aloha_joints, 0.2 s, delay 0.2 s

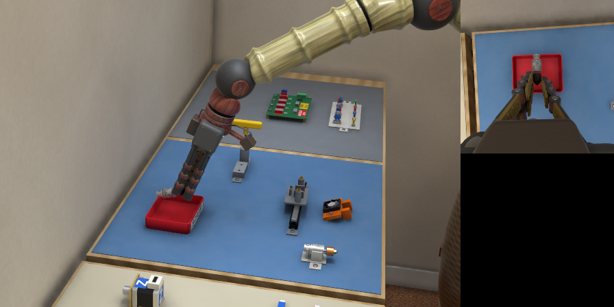R joints -33 25 38 54 -11 43 27, 714 411 81, 35 8 -93, 22 -97 0, 17. Torso joints 135. Camera 54 1682 844, 36 -83 -43, -91 -42 4
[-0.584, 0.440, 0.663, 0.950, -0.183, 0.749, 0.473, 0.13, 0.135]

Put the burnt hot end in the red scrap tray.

[-0.583, 0.468, 0.682, 0.950, -0.194, 0.705, 0.486, 0.00, 0.135]
